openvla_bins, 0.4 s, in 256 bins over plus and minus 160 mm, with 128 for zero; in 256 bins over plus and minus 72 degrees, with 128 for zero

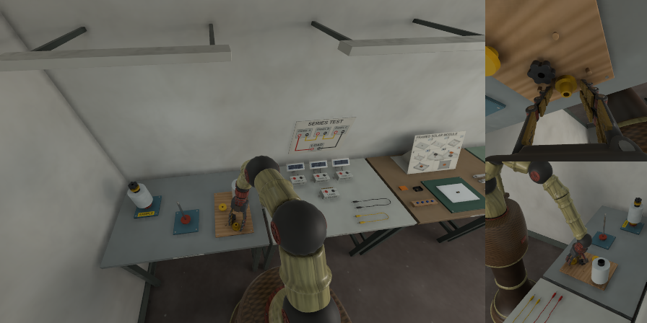R -39 378 1101, -15 91 38, 94 25 -24, 62. Camera 1103, 0 -69 -73

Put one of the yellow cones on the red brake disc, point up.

128 129 129 128 128 128 75
